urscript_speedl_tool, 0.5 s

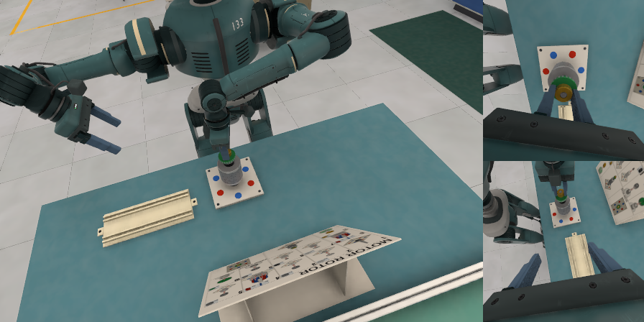R -368 438 446, 49 86 14, 29 -1 -96, 91. L -114 596 500, 0 100 0, 3 0 -100, 30. Base. Camera 1591, -9 79 61, 99 11 0

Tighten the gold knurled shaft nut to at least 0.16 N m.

speedl(in_tool([0.000, 0.000, 0.000, 0.00, 0.00, 0.00]), a=5) # right
rq_move(45) # right
speedl(in_tool([0.000, 0.000, 0.000, 0.00, 0.00, 0.57]), a=5) # left
rq_move(255) # left
set_base([0.000, 0.000, 0.000])
